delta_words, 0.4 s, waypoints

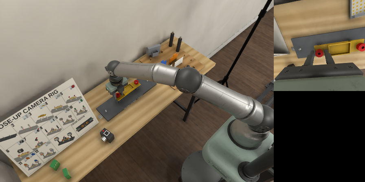R -99 972 662, 0 100 0, 78 0 63, 35. Base. Camera 1060, 1 82 58, 100 -1 0

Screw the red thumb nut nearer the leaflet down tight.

R right 1 ccw 51 B500500500
